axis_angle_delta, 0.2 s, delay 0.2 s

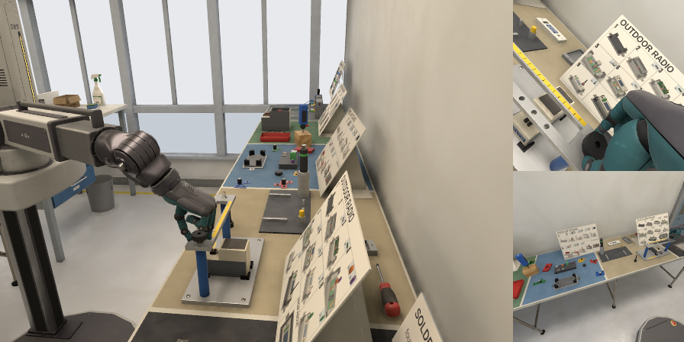R 678 -270 171, -2 1 -100, 98 20 -2, 10, tips 14 24 121, 16 65 123, 7 33 70, -8 29 64, -17 31 57. Base. Camera 913 -995 587, -14 93 -34, 99 13 -3

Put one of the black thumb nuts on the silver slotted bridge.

position: 0.0 -0.2 -0.1; rotation: -0.02 0.00 -1.00 50.8; gripper: 0.0; thumb: 0.3 1.4 -0.4; index: 0.2 -1.3 -0.3; middle: 0.0 0.0 0.0; ring: 0.0 0.0 -0.2; little: 0.1 0.0 0.0
base: 0.0 0.0 0.0
